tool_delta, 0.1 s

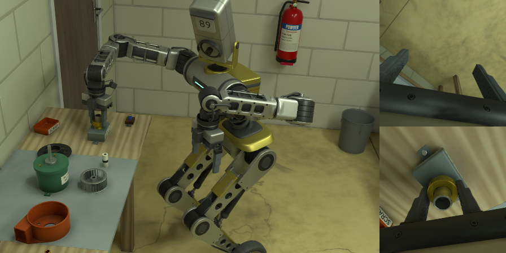R -318 964 1677, 0 100 0, 90 0 -45, 45. L 87 844 1260, 0 100 0, 50 0 -87, 110. Base. Camera 1028, 2 50 87, 100 -5 0

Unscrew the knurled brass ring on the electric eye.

R501500500500500446490 L500500500 B500500500
